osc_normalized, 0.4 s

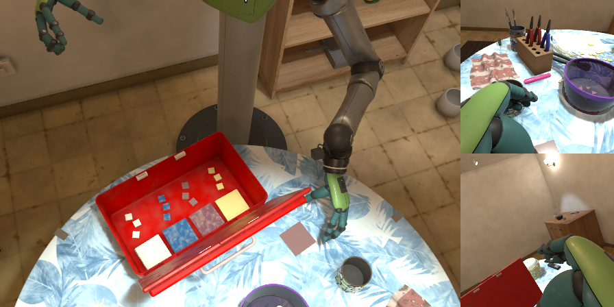R 540 -115 528, 10 93 -37, 96 1 30, 96, tips 15 -12 123, 21 106 124, 4 106 125, -13 107 122, -28 104 102. L 499 499 147, 57 -25 -78, -42 -91 -1, 96, tips 15 10 124, 21 -103 125, 4 -104 125, -13 -104 122, -28 -103 103. Camera 1008 498 1310, -43 -21 -88, -51 86 4

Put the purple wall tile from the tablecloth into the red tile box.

[0.000, 0.000, 0.000, 0.000, 0.000, 0.000, -1.00, 0.000, 0.000, 0.000, 0.000, 0.000, 0.000, 0.000, 0.000, 0.000, 0.000, 0.000, 0.000, 0.000, 0.000, 0.000, 0.082, -0.027, -0.442, -0.003, 0.003, 0.010, -0.99, 0.000, 0.000, 0.000, 0.000, 0.000, 0.000, 0.000, 0.000, 0.000, 0.000, 0.000, 0.000, 0.000, 0.000, 0.000]
